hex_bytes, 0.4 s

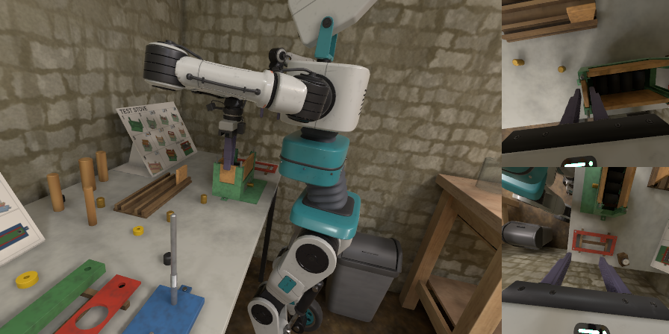R 106 158 1156, 0 100 0, -97 0 23, 68. L -49 302 824, -1 100 0, 24 0 97, 22. Base. Camera 430, 4 34 94, 99 -10 0

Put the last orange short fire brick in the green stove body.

A1F9B18CC80085E8007788327444EB7F27EC941D45800800800
